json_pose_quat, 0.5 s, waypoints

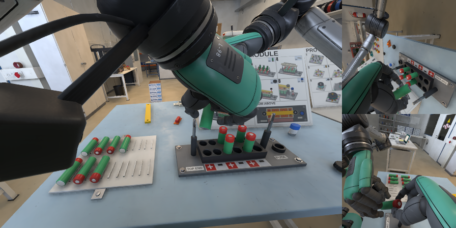R 505 -30 193, -45 23 -86, 15 97 18, 7, tips 15 32 124, 16 62 125, 7 45 63, -10 43 56, -22 41 51. L 467 -21 167, 70 8 -71, 10 97 21, 19, tips 15 -23 124, 15 -71 126, 6 -43 73, -10 -40 63, -21 -39 59. Base. Head 9 4. Camera 268 13 270, 89 15 -43, 14 -99 -6
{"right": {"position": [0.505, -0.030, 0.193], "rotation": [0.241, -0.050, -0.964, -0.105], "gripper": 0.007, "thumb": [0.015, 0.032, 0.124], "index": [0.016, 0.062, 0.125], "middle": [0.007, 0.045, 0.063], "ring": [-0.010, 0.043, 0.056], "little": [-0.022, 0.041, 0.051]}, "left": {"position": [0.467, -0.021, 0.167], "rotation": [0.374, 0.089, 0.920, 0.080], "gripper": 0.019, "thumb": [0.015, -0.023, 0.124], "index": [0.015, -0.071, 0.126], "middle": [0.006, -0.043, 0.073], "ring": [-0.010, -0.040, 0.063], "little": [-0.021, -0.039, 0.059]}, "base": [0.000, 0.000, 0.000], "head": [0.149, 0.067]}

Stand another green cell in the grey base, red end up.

{"right": {"position": [0.536, -0.028, 0.198], "rotation": [0.034, -0.211, -0.977, -0.022], "gripper": 0.000, "thumb": [0.016, 0.047, 0.119], "index": [0.018, 0.047, 0.120], "middle": [0.007, 0.044, 0.063], "little": [-0.021, 0.041, 0.051]}, "left": {"position": [0.508, 0.105, 0.119], "rotation": [0.176, -0.007, 0.982, 0.062], "gripper": 0.017, "thumb": [0.015, -0.026, 0.125], "index": [0.015, -0.069, 0.126], "middle": [0.006, -0.044, 0.074], "ring": [-0.010, -0.040, 0.065]}, "head": [0.148, 0.069]}
